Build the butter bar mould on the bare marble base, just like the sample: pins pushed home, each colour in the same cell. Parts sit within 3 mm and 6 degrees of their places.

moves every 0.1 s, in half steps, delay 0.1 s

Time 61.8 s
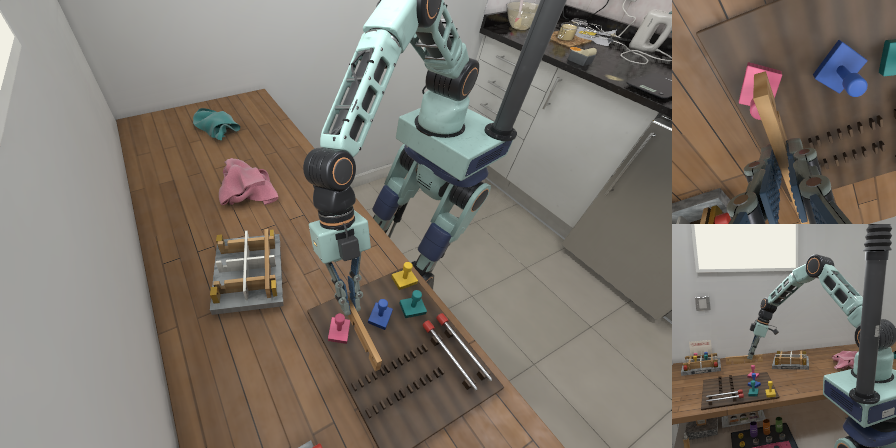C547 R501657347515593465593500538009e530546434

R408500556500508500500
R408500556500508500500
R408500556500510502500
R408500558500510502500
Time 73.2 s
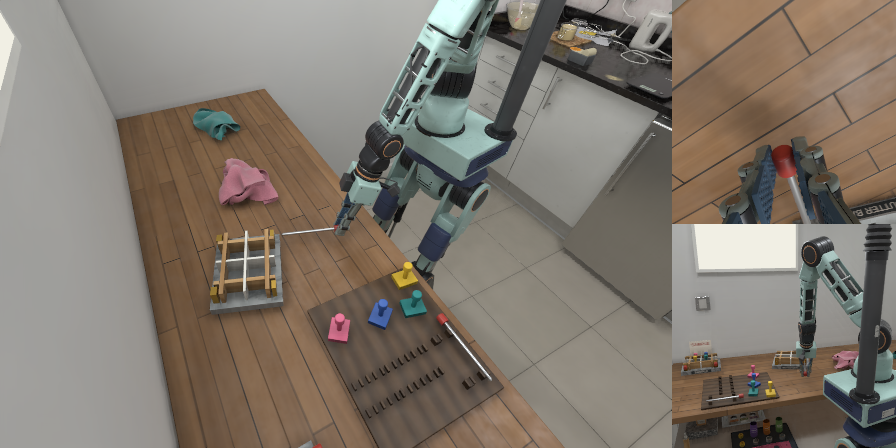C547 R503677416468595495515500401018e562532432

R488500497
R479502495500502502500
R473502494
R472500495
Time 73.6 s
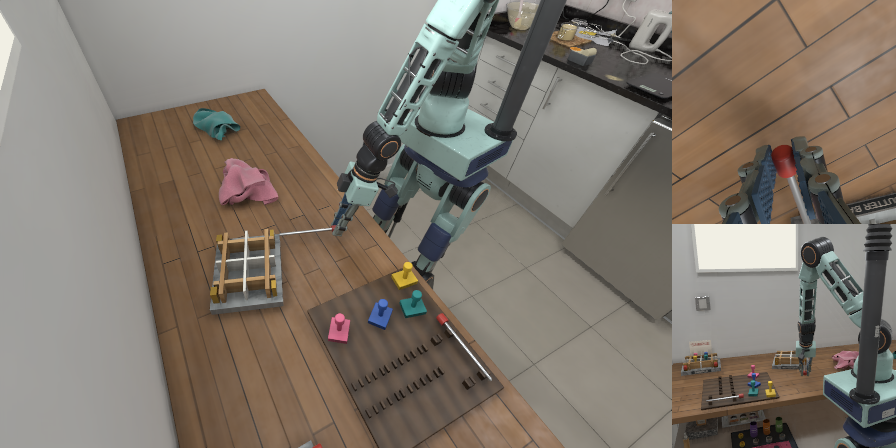C547 R499678415467594495514500401018e560534431

R472498495
R470500497
R460500495
R454500493
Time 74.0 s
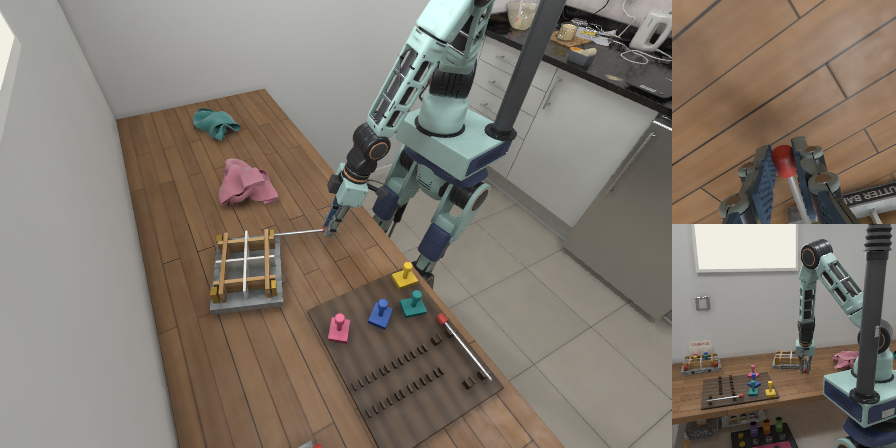C547 R493678414467594495514500401018e556535431

R450498492
R448498492
R448500492
R447500491
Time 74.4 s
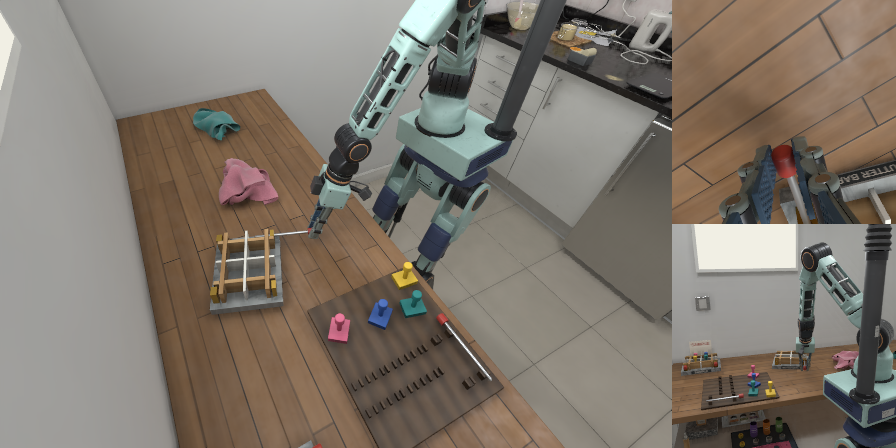C547 R482678412467594495514500401018e549538430

R447500491
R448500492
R452498493
R458500494
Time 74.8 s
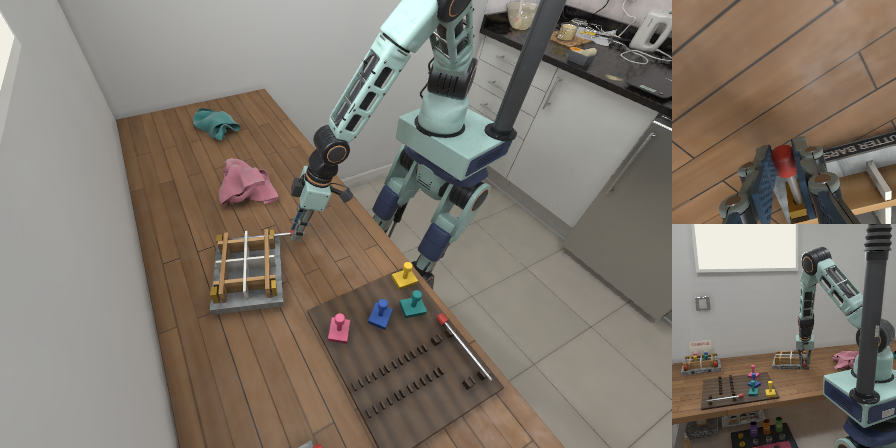C547 R470678411467594495514500401018e543542430

R468500495
R476500496
R481498495
R484500496
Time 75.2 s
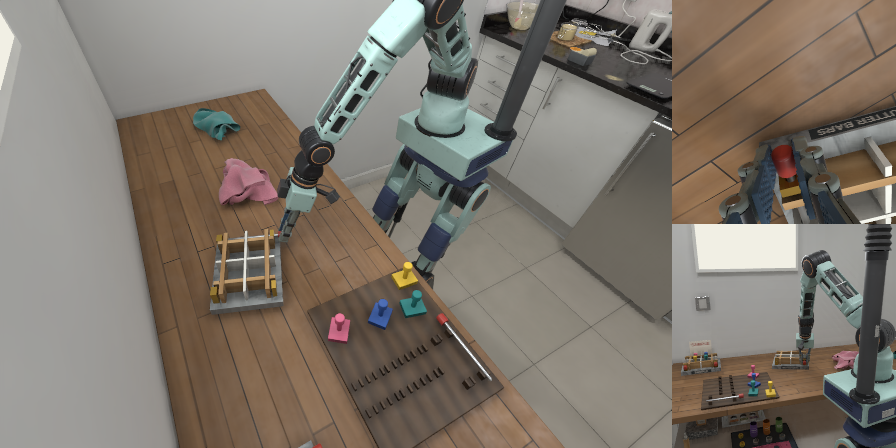C547 R464678410467594495514500401018e539544430

R488500497
hold
hold
R500500500
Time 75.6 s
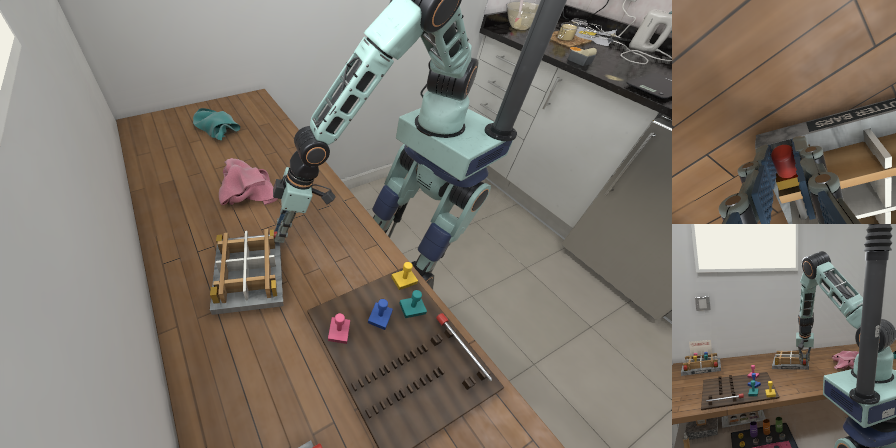C547 R462678410467594495514500401018e539544430

hold
hold
hold
R500500500500500500510
R500500500500500500509
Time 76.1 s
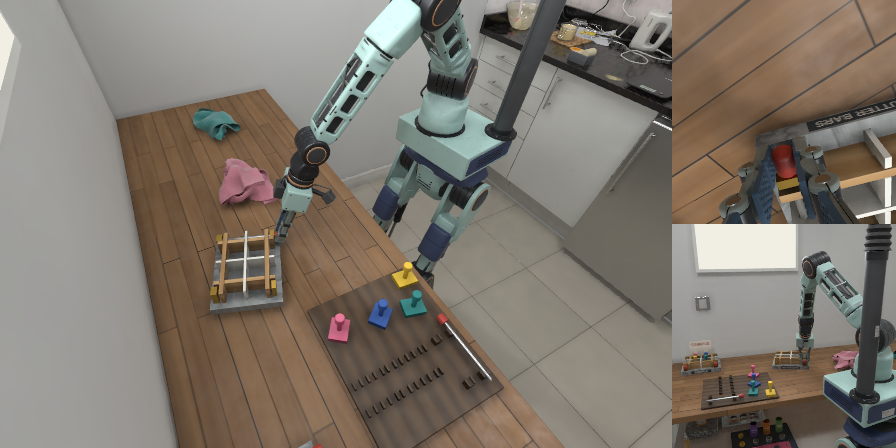C547 R462678410467594495514500401019e539544430

hold
hold
R500492500
R502474499
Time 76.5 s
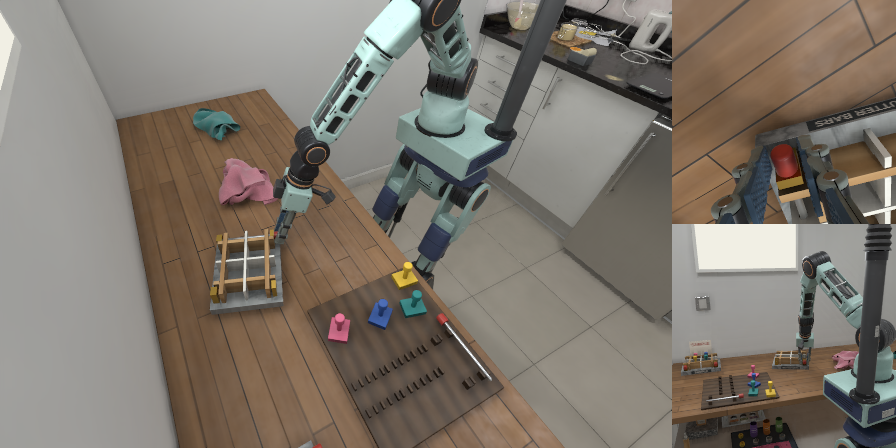C547 R462677410467594495514500401028e539544430

R514454495500494498500
R537438482503482495500
R559438469506472493500
R576454458506462493500
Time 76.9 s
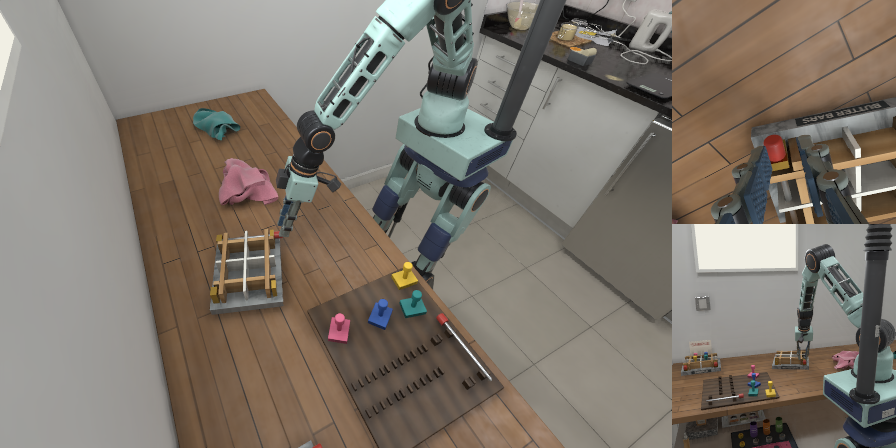C547 R470665406470595493526501404028e547535435

R583474454506454491500
R586488451506452491500
R584496448506452491500
R584498448504452493500
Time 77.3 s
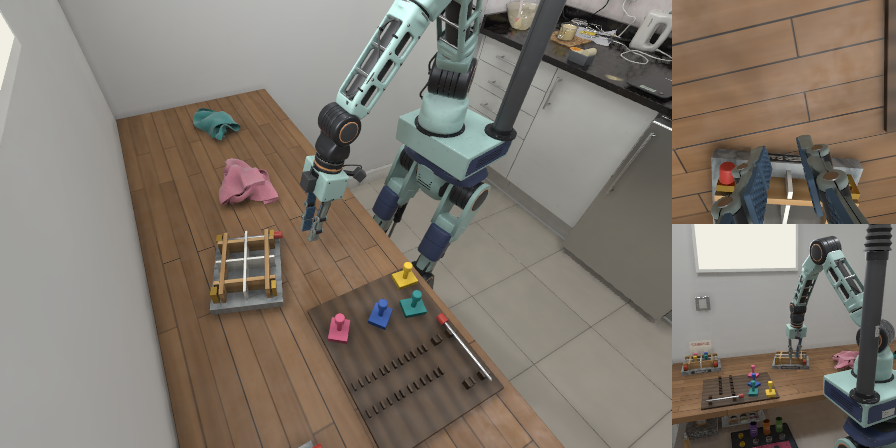C547 R488661395479597488559503419028e553530439

R582500450502452492500
R584500450500450492500
R581500452499452494500
R584500450499452496500
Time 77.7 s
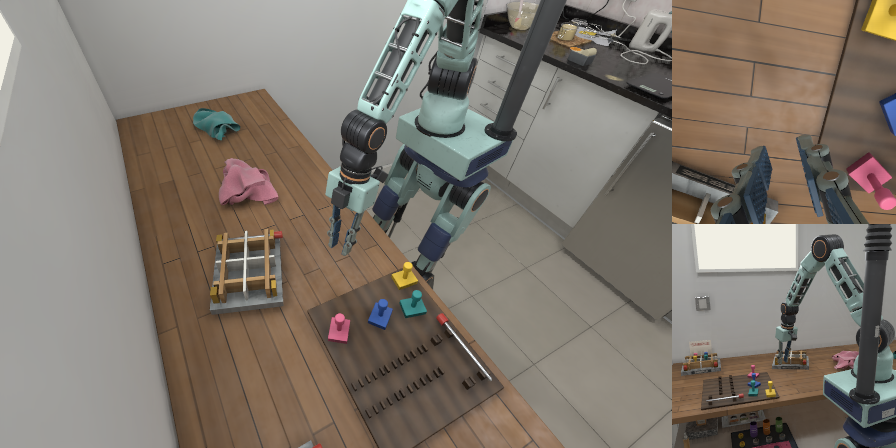C547 R507661384489598484584500446028e554529441

R584500450497452495500
R582500450495452495500
R580500451495452497500
R582500450493452496500
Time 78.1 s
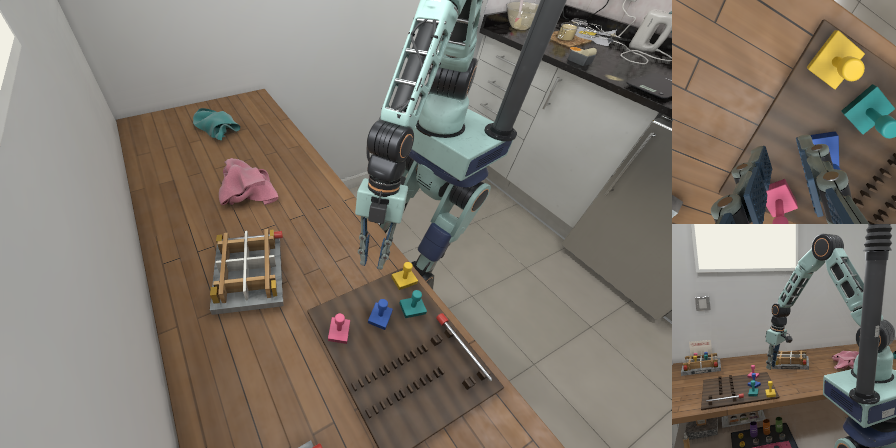C547 R525661373498598479598498480028e554529441

R584500448493452496500
R582500450492452498500e501508488
R584502450490452500500
R583506452488452499500
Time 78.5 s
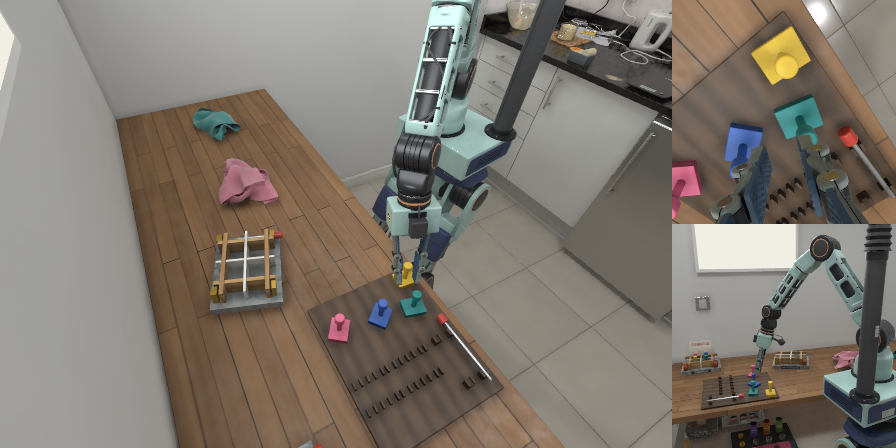C547 R544661361508596474598497518028e554531438

R577516455488456499500
R567536459488462499500
R555548466490470500500
R529546482494484499500
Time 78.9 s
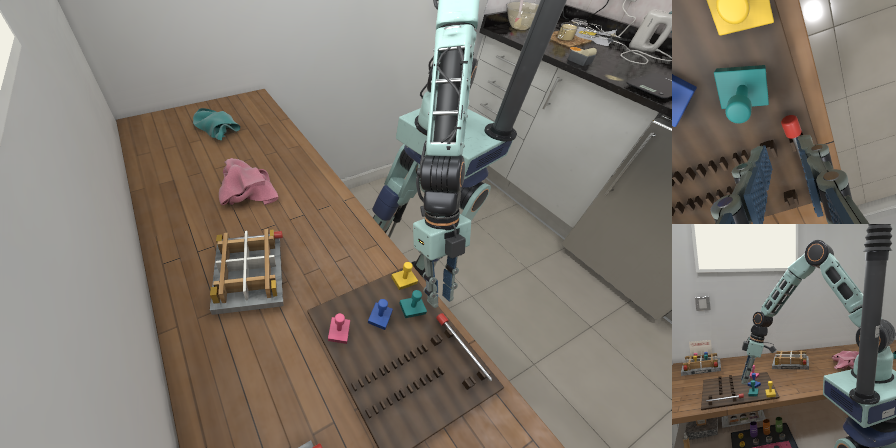C547 R558668353516594470589500546028e551537431

R510532494498494500500
R500514500
R500504502
hold
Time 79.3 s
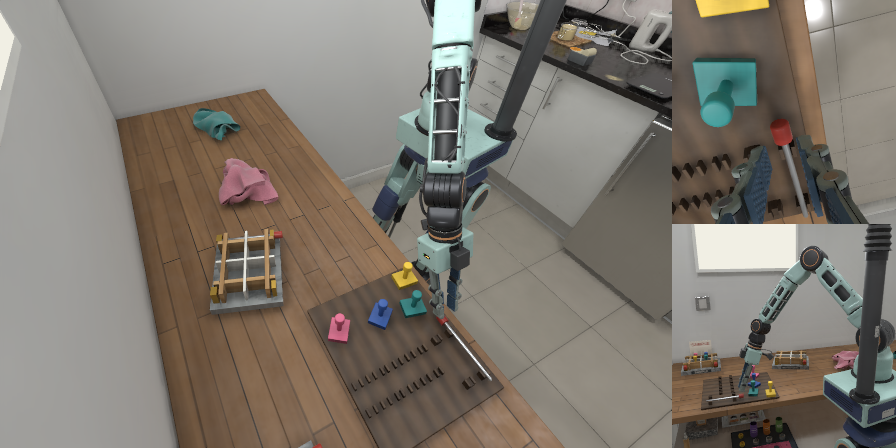C547 R560673352517594470587500548028e549540429

hold
R500514498500502500500
R500528498500504500500
R500536500
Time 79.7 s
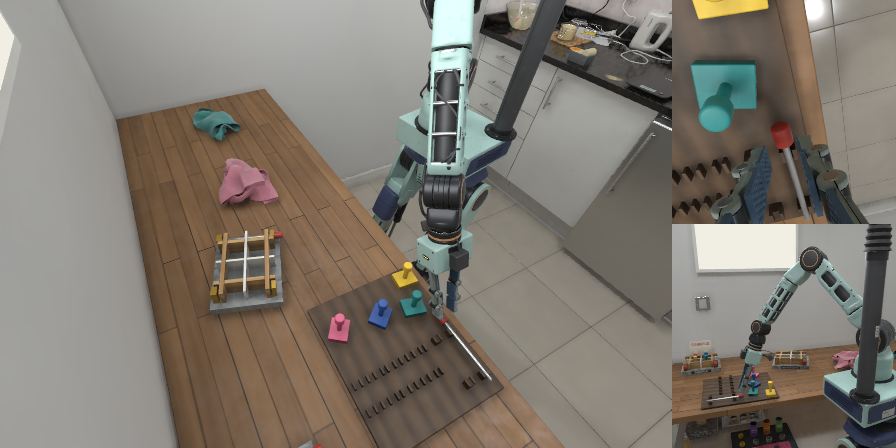C547 R560677352516594470588500547028e549541427

R500538502
R500532500
R500524500
R500512500
